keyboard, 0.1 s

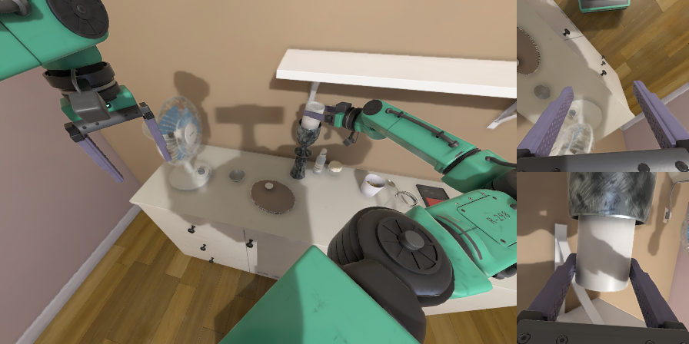R 204 308 603, -57 22 80, -82 -1 -58, 65. L -229 240 245, 0 100 0, -76 0 -65, 80. Camera 1477, 0 73 68, 100 0 0

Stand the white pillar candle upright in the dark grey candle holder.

R> a1 f7 w1 k1 l1 x13
